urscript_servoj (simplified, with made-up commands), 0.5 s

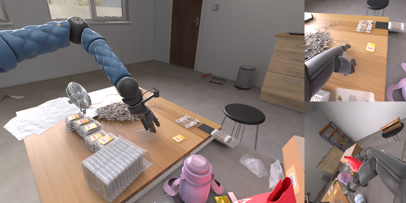R joints 27 26 -20 137 26 -53 99, 559 -74 254, 29 94 -16, 94 -31 -14, 96, tips 17 -13 122, 29 106 124, 6 107 125, -18 107 121. L joints -43 118 34 110 -113 55 -31, 592 401 88, 29 -42 -86, -11 -91 40, 61, tips 24 -70 106, 33 -142 97, 6 -152 102, -21 -140 101. Torso joints 124. Camera 622 -118 498, -6 89 -45, 100 7 1
right: servoj([0.4747, 0.4505, -0.3506, 2.3875, 0.4580, -0.9186, 1.7299])
right: rq_move(0)
right: set_thumb([0.017, -0.013, 0.122])
right: set_index([0.029, 0.106, 0.124])
right: set_middle([0.006, 0.107, 0.125])
right: set_ring([-0.018, 0.107, 0.121])
left: servoj([-0.7530, 2.0600, 0.5903, 1.9216, -1.9792, 0.9514, -0.5439])
left: rq_move(94)
left: set_thumb([0.024, -0.070, 0.106])
left: set_index([0.033, -0.142, 0.097])
left: set_middle([0.006, -0.152, 0.102])
left: set_ring([-0.021, -0.140, 0.101])
set_torso([0.124])

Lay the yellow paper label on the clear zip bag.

right: servoj([0.4724, 0.4509, -0.3505, 2.3866, 0.4576, -0.9164, 1.7292])
left: servoj([-0.7018, 2.0496, 0.6396, 1.8738, -1.8754, 1.0058, -0.6637])
left: rq_move(95)
